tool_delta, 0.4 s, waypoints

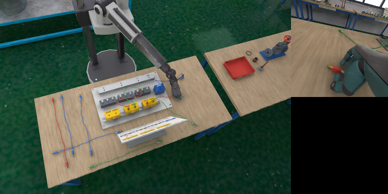R 437 1471 737, 44 90 0, 8 -4 -100, 9, tips 17 28 104, 17 68 105, 7 36 86, -8 31 78, -18 32 70. Base. Camera 2276, 8 90 43, 100 -9 0

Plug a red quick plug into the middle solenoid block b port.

R496499509500500500501t500500500i500500500m500500500r500500499l500500501 B500500500
